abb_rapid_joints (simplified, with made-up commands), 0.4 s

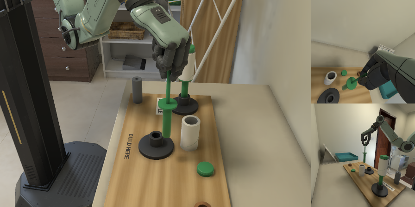R joints 41 29 109 7 -101 -8, 561 -369 1110, 0 -1 -100, 86 -50 1, 0, tips 20 44 148, 22 67 150, 8 54 76, -14 51 68. Torso joints 734. Camera 638 -983 1448, -14 81 -57, 98 18 0
MoveAbsJ [41.4,28.6,109.4,6.6,-100.8,-8.0], v10, fine, tool0;
g_MoveTo 0.0;
Set_thumb [19.5,43.8,148.3];
Set_index [21.9,67.4,149.8];
Set_middle [8.2,53.9,76.0];
Set_ring [-13.5,51.0,67.5];
Set_torso [734.4];

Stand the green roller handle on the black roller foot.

MoveAbsJ [39.0,21.8,118.0,3.8,-103.4,-4.5], v150, fine, tool0;
g_MoveTo 0.1;
Set_thumb [21.4,55.3,144.0];
Set_index [23.8,56.0,145.6];
Set_middle [8.2,53.9,75.8];
